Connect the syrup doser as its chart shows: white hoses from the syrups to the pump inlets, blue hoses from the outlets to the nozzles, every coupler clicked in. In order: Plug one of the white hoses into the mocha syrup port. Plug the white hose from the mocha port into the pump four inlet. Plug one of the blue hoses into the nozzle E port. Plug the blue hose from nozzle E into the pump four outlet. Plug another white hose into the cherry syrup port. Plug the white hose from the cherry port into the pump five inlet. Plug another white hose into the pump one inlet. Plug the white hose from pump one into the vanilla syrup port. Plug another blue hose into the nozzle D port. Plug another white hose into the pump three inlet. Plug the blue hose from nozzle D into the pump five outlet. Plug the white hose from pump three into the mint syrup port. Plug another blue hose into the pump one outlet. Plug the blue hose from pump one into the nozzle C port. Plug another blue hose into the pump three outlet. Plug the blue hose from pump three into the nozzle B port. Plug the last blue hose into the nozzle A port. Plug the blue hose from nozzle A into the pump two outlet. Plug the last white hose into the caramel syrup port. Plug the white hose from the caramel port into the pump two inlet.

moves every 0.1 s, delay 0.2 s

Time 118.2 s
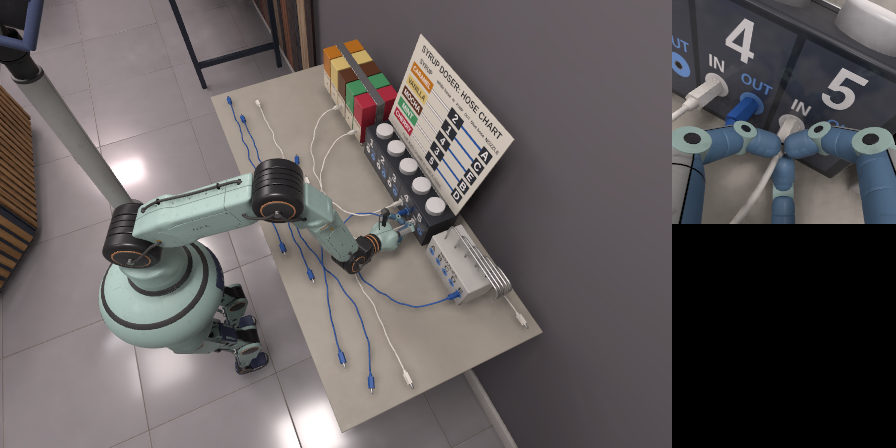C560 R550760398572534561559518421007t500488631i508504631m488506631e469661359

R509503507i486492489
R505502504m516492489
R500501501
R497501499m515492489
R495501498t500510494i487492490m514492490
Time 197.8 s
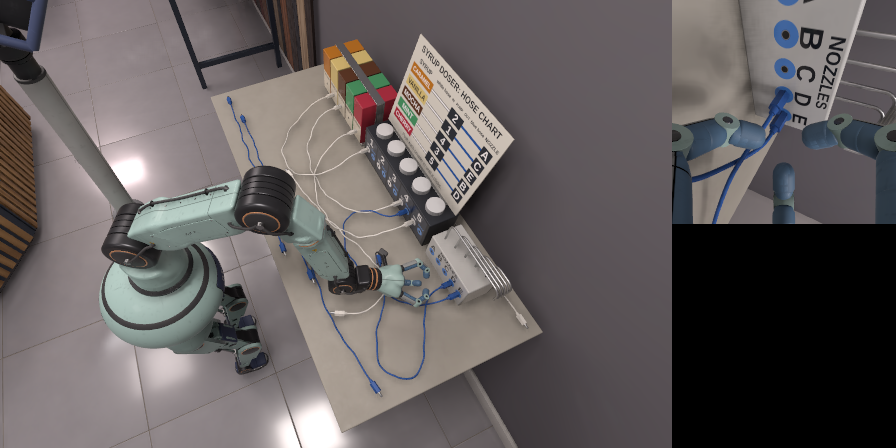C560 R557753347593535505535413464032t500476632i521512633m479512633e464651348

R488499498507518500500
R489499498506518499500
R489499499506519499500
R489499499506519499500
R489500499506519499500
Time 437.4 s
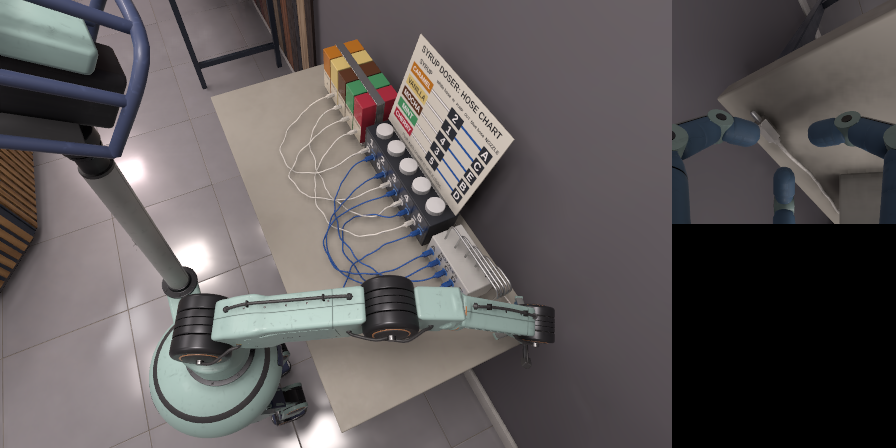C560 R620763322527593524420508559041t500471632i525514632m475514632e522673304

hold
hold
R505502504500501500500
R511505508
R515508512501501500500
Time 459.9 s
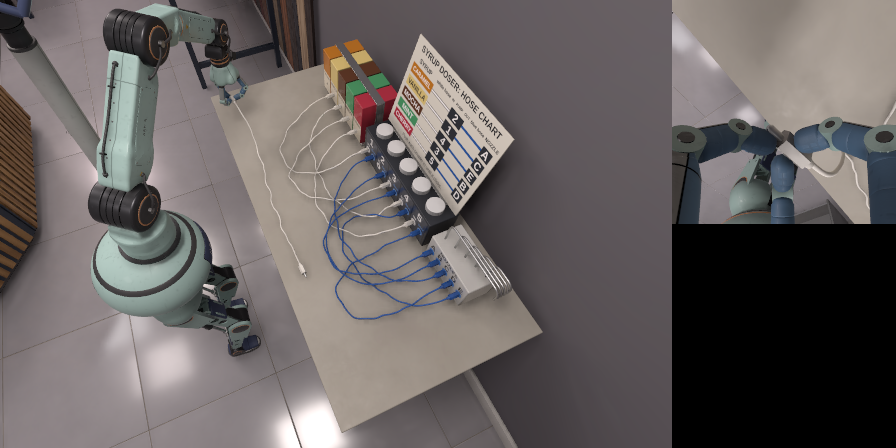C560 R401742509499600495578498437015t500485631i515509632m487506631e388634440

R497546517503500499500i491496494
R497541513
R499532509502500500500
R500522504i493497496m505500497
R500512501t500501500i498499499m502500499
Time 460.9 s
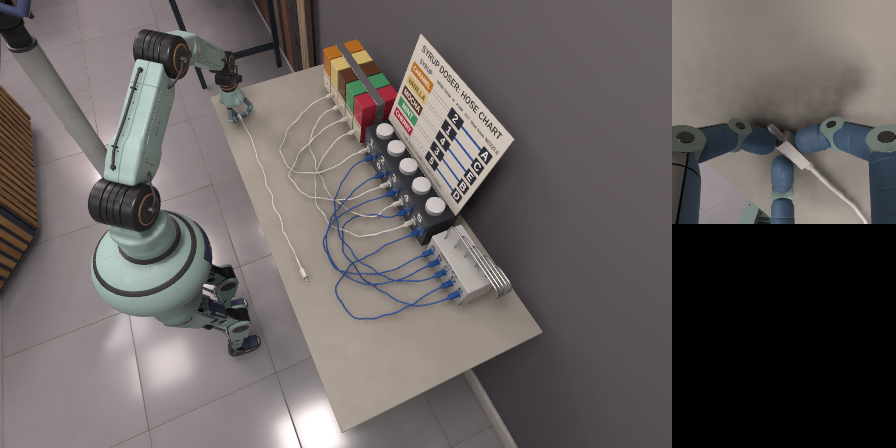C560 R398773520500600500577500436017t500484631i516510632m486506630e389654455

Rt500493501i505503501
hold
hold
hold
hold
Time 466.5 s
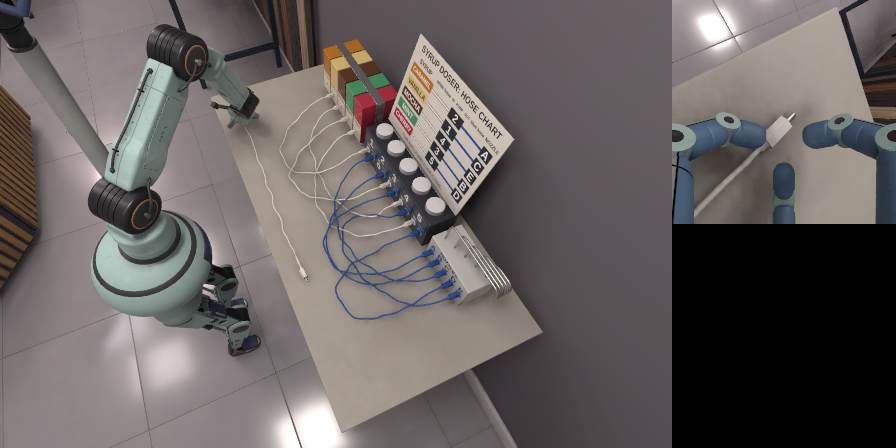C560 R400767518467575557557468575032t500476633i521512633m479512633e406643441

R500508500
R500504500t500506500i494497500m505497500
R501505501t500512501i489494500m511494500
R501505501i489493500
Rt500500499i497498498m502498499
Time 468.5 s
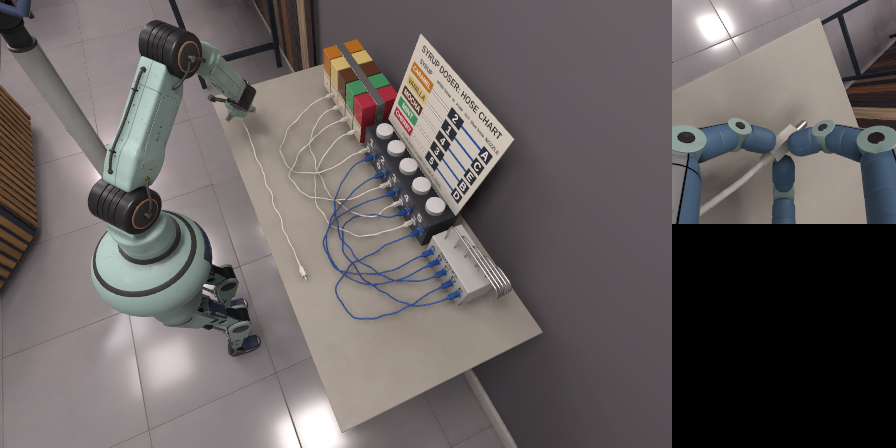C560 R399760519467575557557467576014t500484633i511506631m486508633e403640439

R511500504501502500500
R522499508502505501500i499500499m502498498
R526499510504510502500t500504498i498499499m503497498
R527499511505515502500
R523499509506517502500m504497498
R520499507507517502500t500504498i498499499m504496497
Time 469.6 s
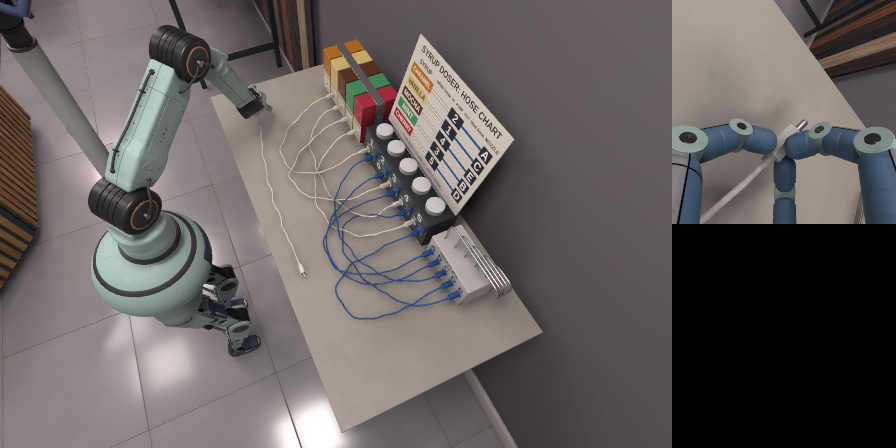C560 R418759528490565576583463542011t500485632i508505630m486509633e407643440

R518499508503518500500t500506496i499499500
R519499508503519500500i500499501m507493494
R518499509502519499500
R518499509501519499500
R518499509501519499500
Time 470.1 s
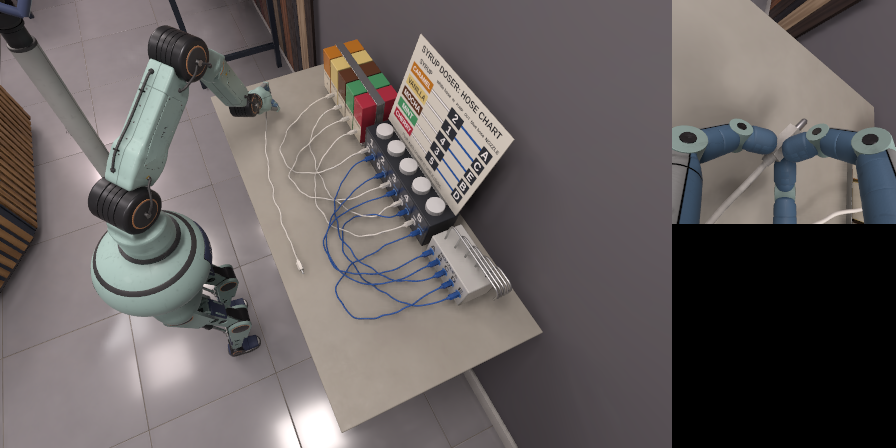C560 R429758532517559579591460510009t500485632i507504628m487509633e405645443

R518498509500519500500
R519498510499519500500
R518498510498518501500
R518498510498518501500
R518498510498518502500i501499501m507492494
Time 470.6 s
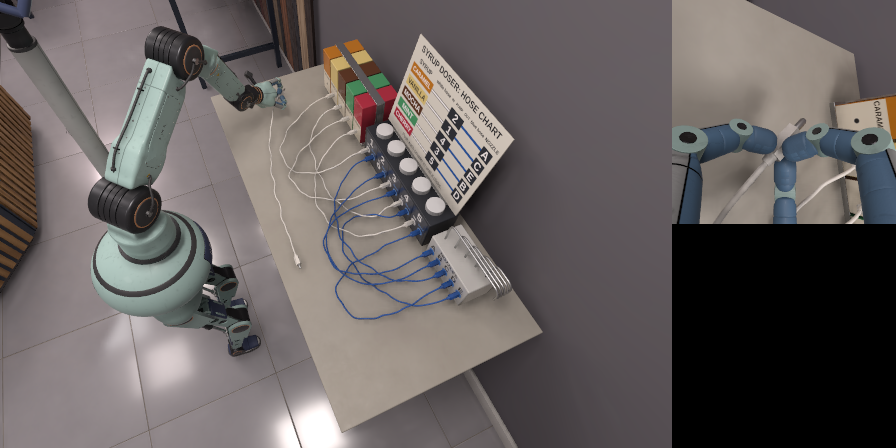C560 R441758537543559568589460479009t500485633i507504629m487509633e400648447

R518498511498519502500
R520498511498519503500
R521498511497518504500
R529498513498517503500
R536501516498515503500
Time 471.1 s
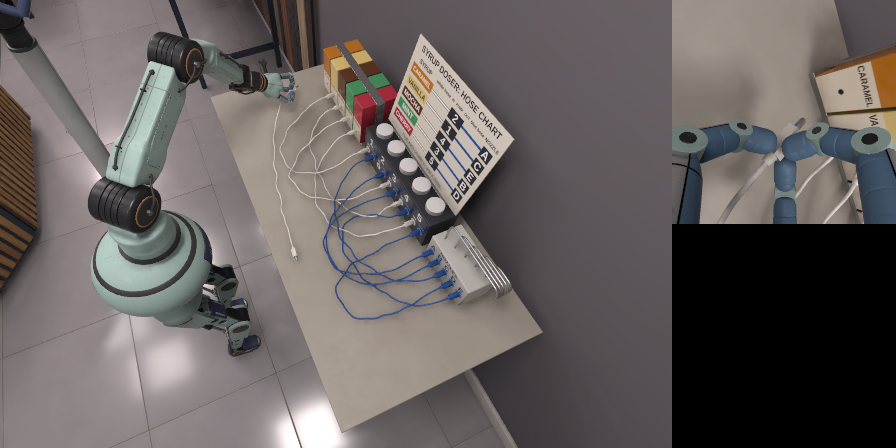C560 R451757542561564548579461452010t500485633i507503629m487509633e398655452

R537506516499508502500i501501502m506492495
R534510514t500507495i500500501m506491493
R527512510
R518512506
R508507503t500506496i502501502m505492495
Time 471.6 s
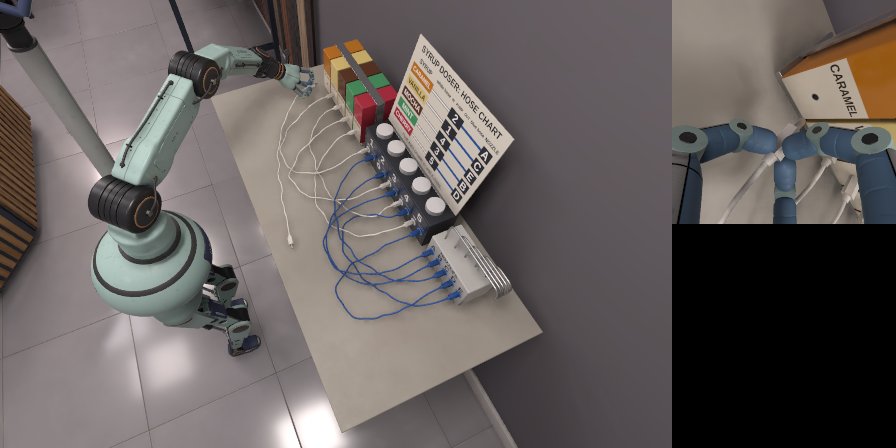C560 R469759549566568533569463438010t500485633i507503630m487509633e403673458

Rt500505496i503502502m504493495
hold
R500500500i502501501
hold
hold
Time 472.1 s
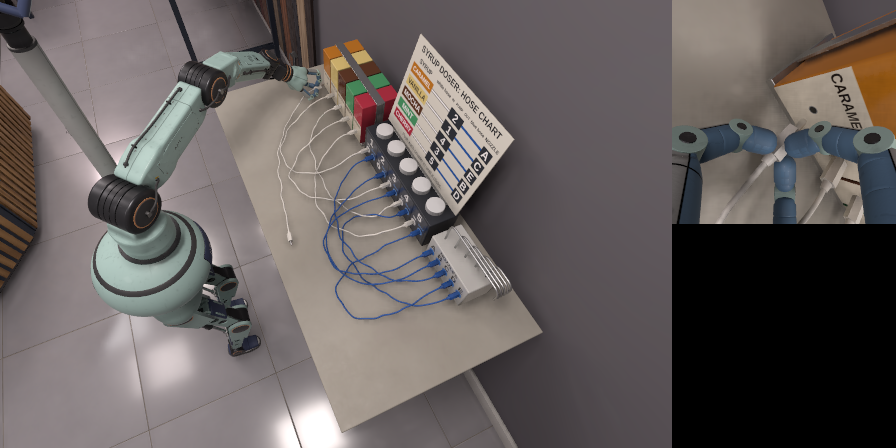C560 R474762551566568533569463438012t500485632i509505631m487509633e405680458

R501500502500502500500t500506496i498499499m505493495
R502499504501503499500
R503499505501503498500i498498499
R504500505501503498500
R505501504
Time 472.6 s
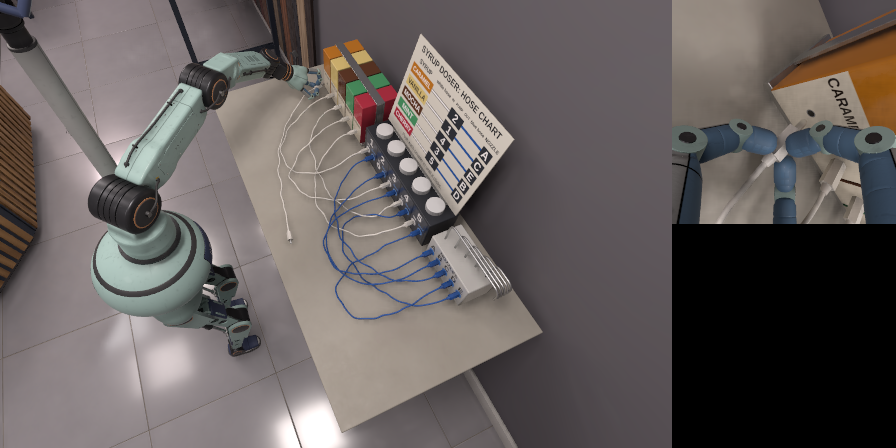C560 R474762552567567532567463436012t500485632i510505631m486509633e405682459

R505502501
R505501500
R504502500501500499500
R502501500502500496500
R501499501503500493500
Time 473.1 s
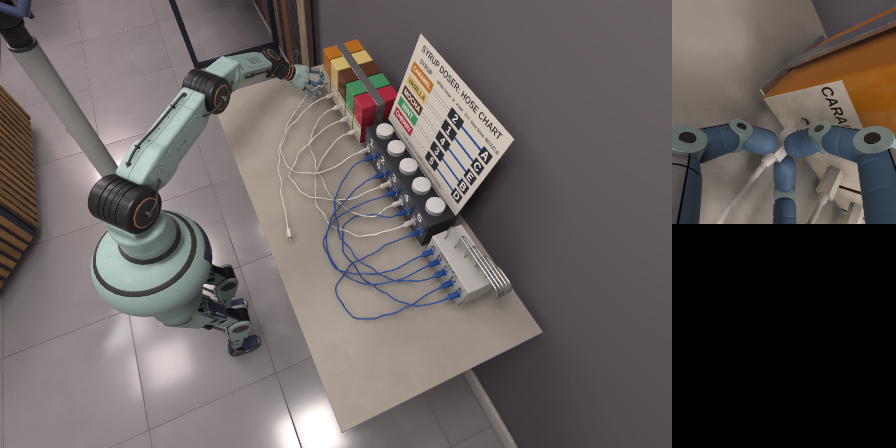C560 R477763554569566531565463434011t500485632i509504630m486509633e405687460

R501497501504500492500
R502496501504500491500t500507496m506492495
R503497501503500491500i496499497m507492494
R504498501503500492500t500508495i495499496m509491493
R505498501503500495500
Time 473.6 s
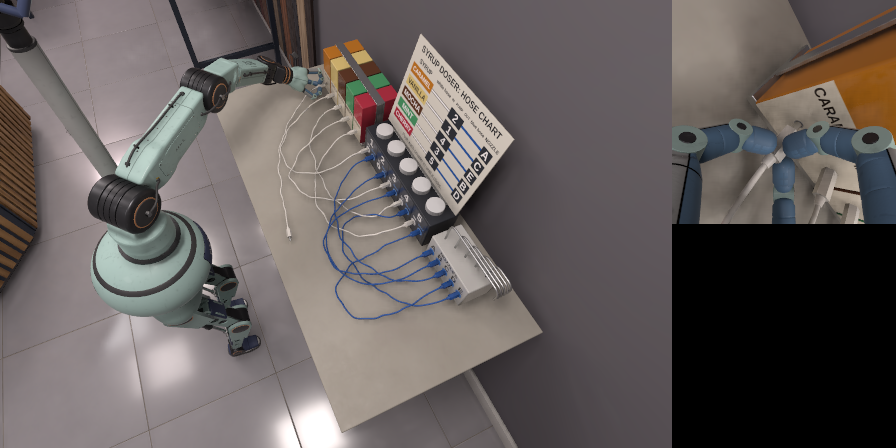C560 R477762554577554535560458432011t500485632i508503630m485508633e404686460

R506498501502500496500m510492493
Ri499500500
hold
hold
R506499501
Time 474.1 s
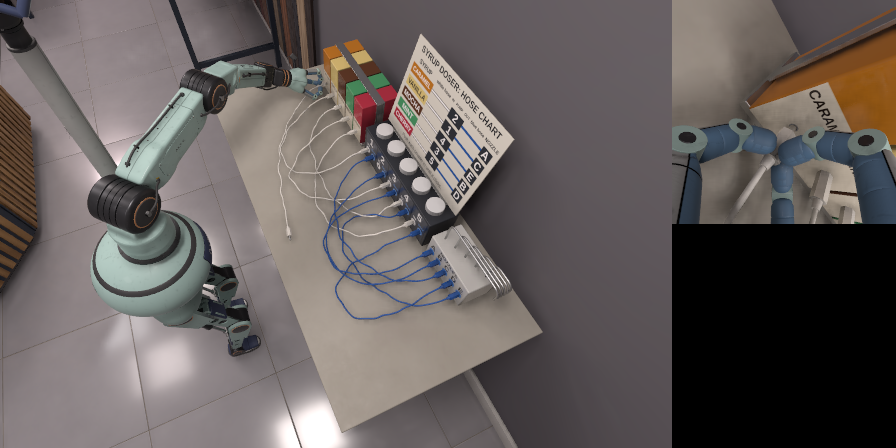C560 R478761554580547537558457431008t500485632i504502626m485507633e403688460

R507499501
R508498500
R508498500i500499500m511494493
hold
hold
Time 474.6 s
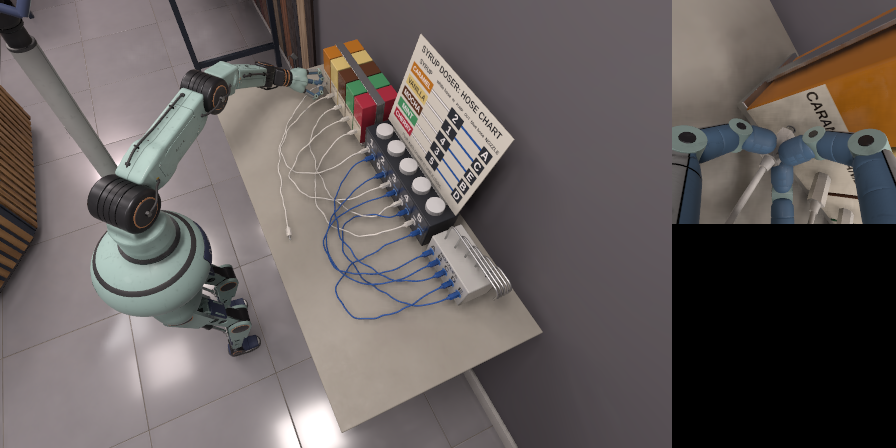C560 R479761555580547537558456431009t500485632i504503627m485507632e404688460

R505499499500501500500t500504497m506497497
R504499499t500499500i499500500m500499500
R503500499t500498500i502501500m498501500
R501501499t500498500i503502500m497501500
R496503497500500498500
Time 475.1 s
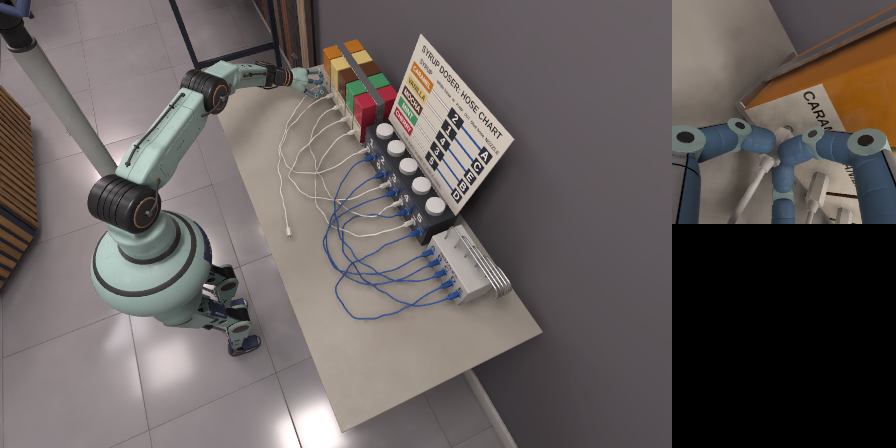C560 R479760554580547536557457430009t500484632i504502627m485508632e404688460

R491503496501500497500
R490502497501499497500
R492501498501499497500t500506500i503502506m505499500
R496501499501500498500
R500500500
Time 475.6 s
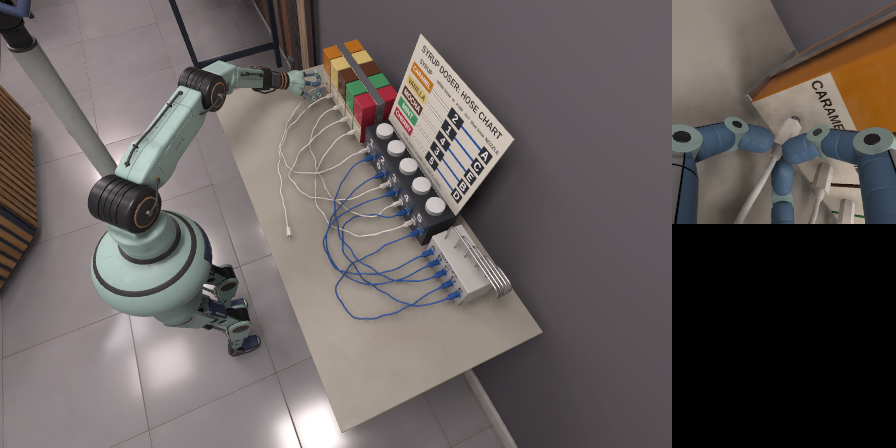C560 R476761553582544538556455430014t500482632i507504627m482509633e403686460

Rt500503500m504498500
R503499501t500502498i498499499m504498497
R504499501t500508494i490494493m512493491
R505498502t500513491i484490486m517490486
R508498502t500511493i485492488m515491488
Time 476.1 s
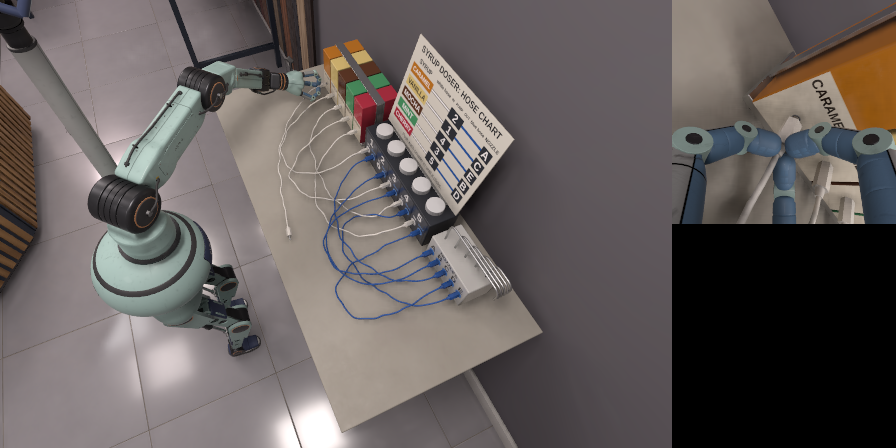C560 R476761553582542538555455430007t500489631i508505631m489507632e402686461

R511499503t500510494i487493490m513492490
R514500503i488494491m512493491
R515500504t500509495i489494492m512493492
R513500503i490494493
R513498503
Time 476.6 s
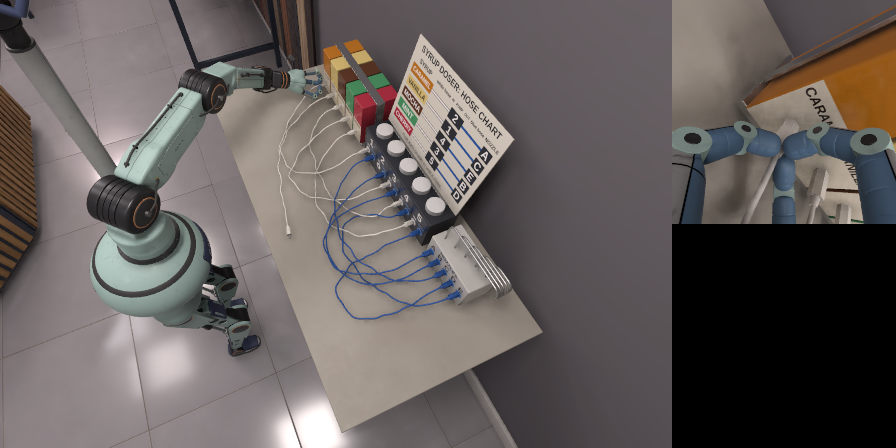C560 R477761554582543538556455430006t500488631i507504630m488507631e403688460

R514500503i489494492m513493491
R513502503t500510495i489493492m514493491
R513504502t500511494i488493491m515492490
R512504501t500512493i487492490m516491489
R507503500
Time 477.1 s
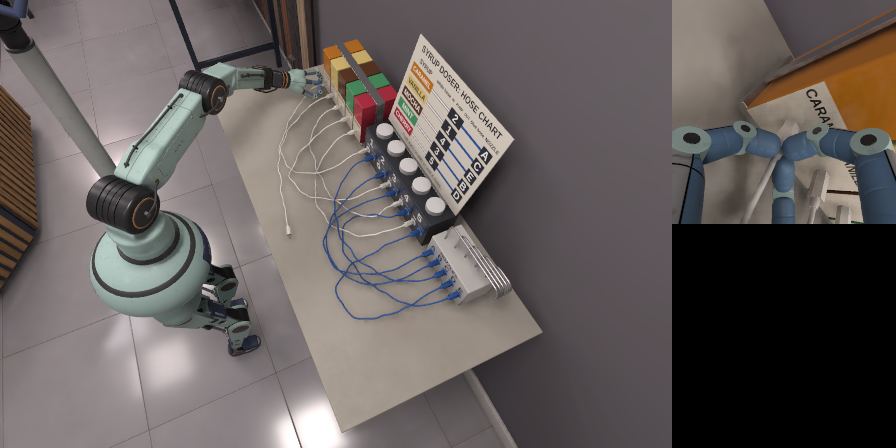C560 R478761554582543538556455430006t500488631i507504630m487507631e403688461

R502502498m517491489
R498501497
R496502496
R497501498t500511494i491495494m513492490
Rt500509495i493496496m510493492
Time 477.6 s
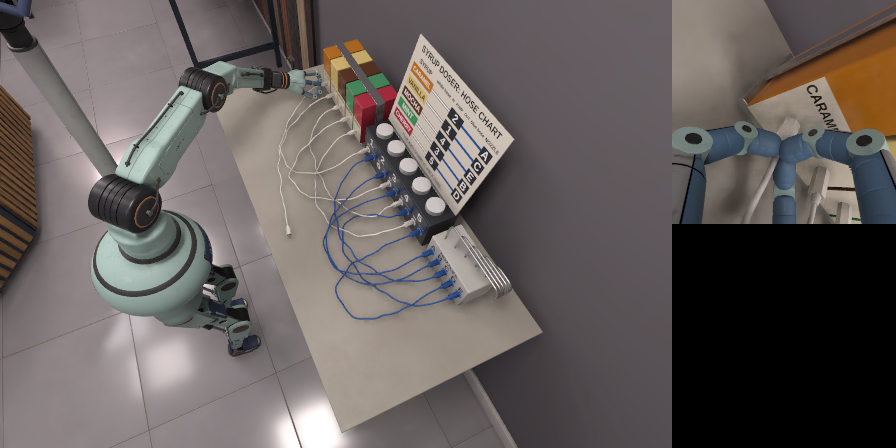C560 R477761553582542538555455430003t500489632i504502628m489507632e403686461

R498500499t500507496i496497498m508495494
Rt500506496i497498499m506495495
Rt500505497i498499499m505496496
R499500500t500501498i502501500m501498497
R499499500t500492501i510506502m494502499
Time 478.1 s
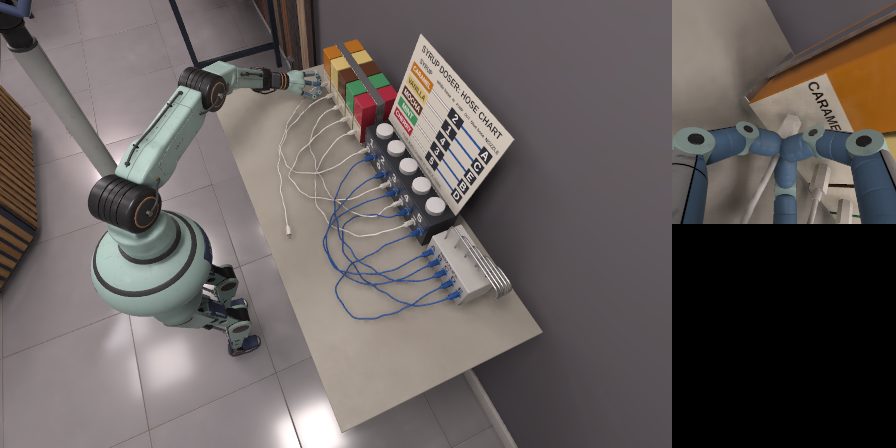C560 R477761553582542538555455430002t500489633i504503630m490507633e402686461

R497493498t500487500i516509502m490504499
R494486494t500487501m489505501
R491483485t500493499i509505501m493504501
R489484474500501500500
R489486461499504501500
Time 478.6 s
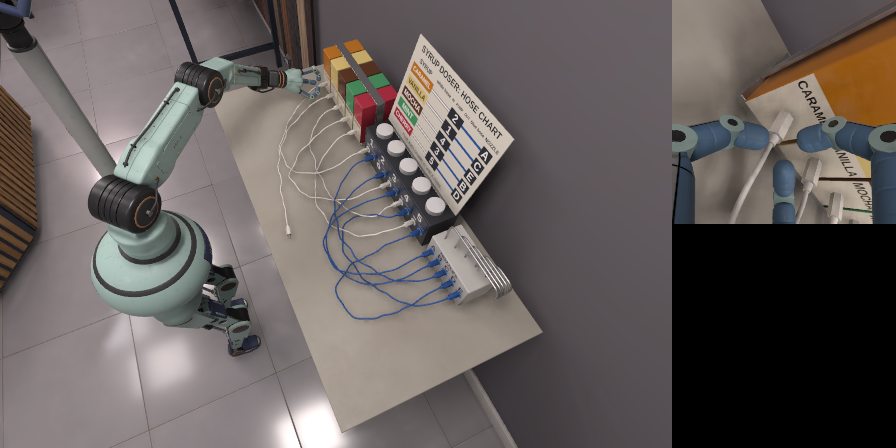C560 R475757551582542538556455430028t500477633i518511632m481511632e402682460

R489491453499507502500
R490494451499511503500
R490497452499515504500
R490498456498518504500
R491499460498519504500
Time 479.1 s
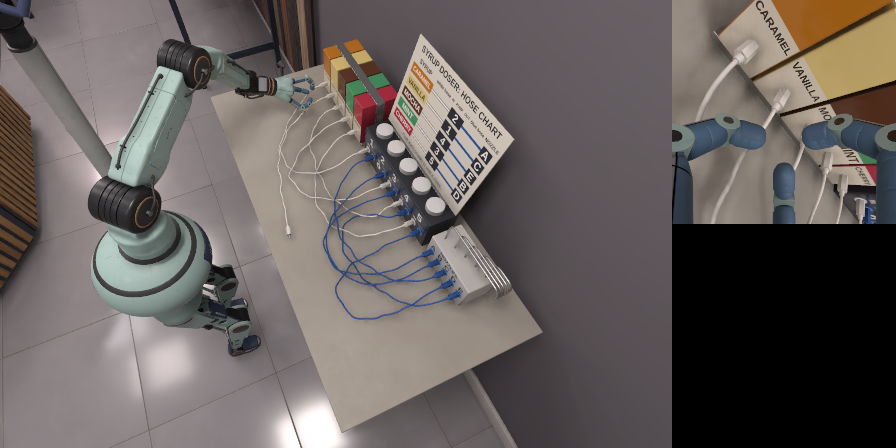C560 R469752528585545528549456424032t500476632i521512632m479512633e400661454

R491500462499520505500
R490501463499520505500
R490500464500519505500
R490501464500519505500
R490501463500519504500
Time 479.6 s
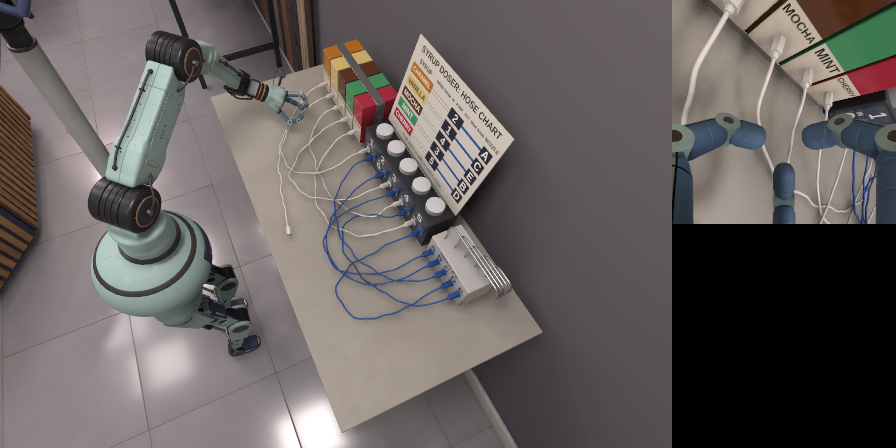C560 R464751506585552499524458413032t500476632i521512632m479512633e397654452

R489501462500520504500
R490501463501520505500
R490501464501519505500
R490500463501519504500
R490500462502519504500
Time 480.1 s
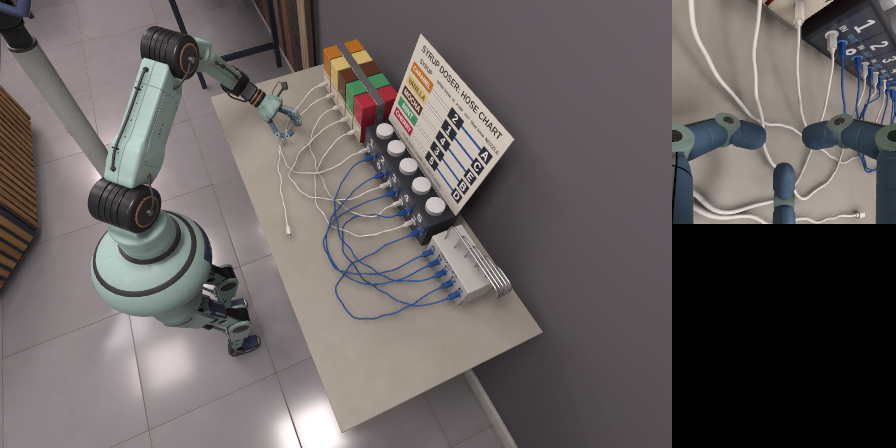C560 R459752485576559472497460408032t500476632i521512632m479512633e397649449

R491501463502519504500
R491501462502520505500
R491501463502520504500
R491501463503519504500
R490501463503518503500
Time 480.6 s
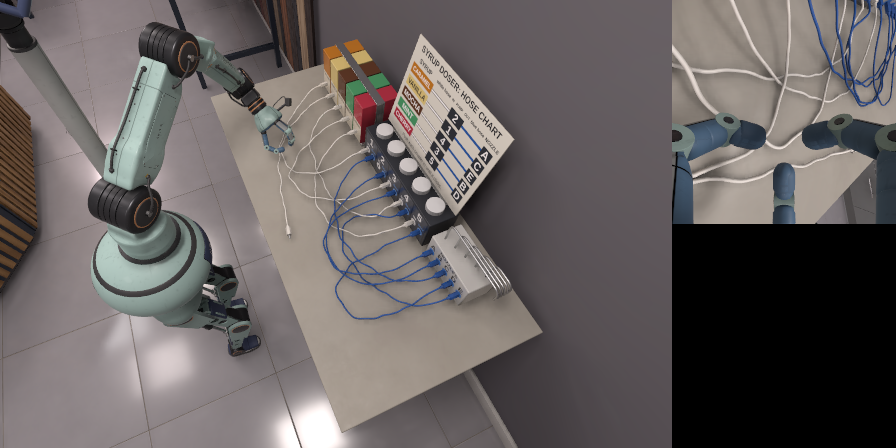C560 R454752465558565451469463413032t500476632i521512632m479512633e400644444

R490500463503519503500
R491500462503519503500
R492501462503518503500
R493502459504519502500
R496504456504518502500
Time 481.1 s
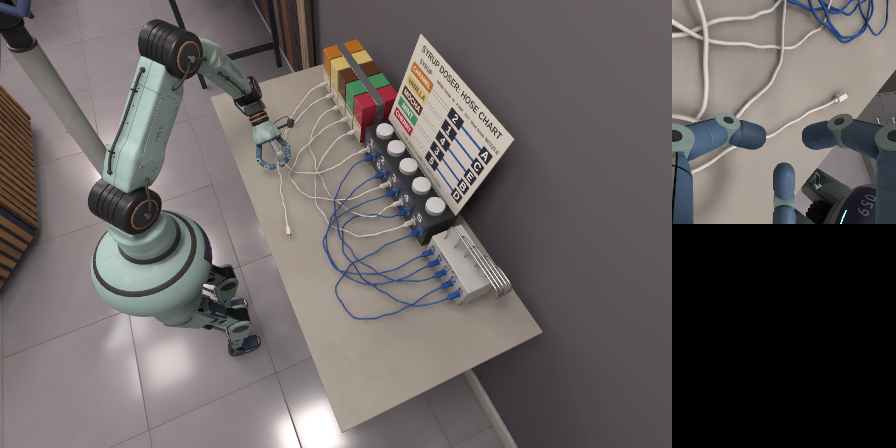C560 R448752444536571439443465425032t500476632i521512632m479512633e405638437

R501506453503515502500
R506509451502513501500
R511511455502508501500
R513512461501504501500
R511510471
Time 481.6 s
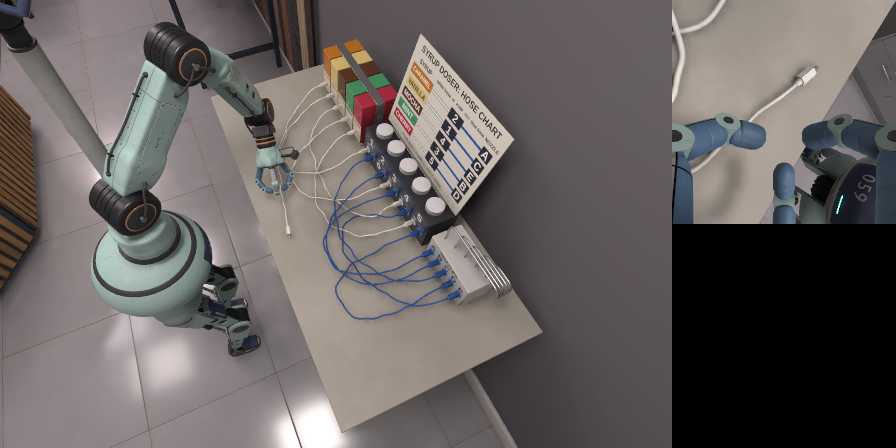C560 R448756419517575436425468442032t500476632i521512632m479512633e413633426

R508507480
R504503490
hold
hold
hold
